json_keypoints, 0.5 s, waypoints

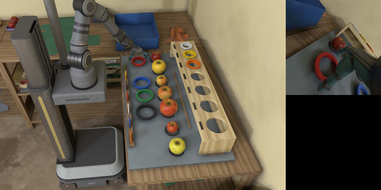R 381 218 41, 2 0 -100, 100 1 2, 81, tips 13 -19 99, 17 95 102, 3 98 100. Base. Camera 281 -1105 1028, 7 71 -70, 100 -10 0
{"arm": {"points": [378.0, 218.0, 161.4, 330.4, 217.4, 40.3, 431.0, 218.3, 42.6], "thumb": [12.6, -19.1, 98.7], "index": [17.4, 95.2, 101.6], "middle": [3.4, 97.8, 100.5]}, "base": [0.0, 0.0, 0.000]}

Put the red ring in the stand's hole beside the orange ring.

{"arm": {"points": [378.4, 219.6, 148.6, 330.8, 219.1, 27.6, 431.3, 219.5, 29.8], "thumb": [12.5, -14.3, 101.2], "index": [17.3, 87.6, 104.9], "middle": [3.4, 89.1, 105.7]}, "base": [0.2, 0.1, 0.000]}
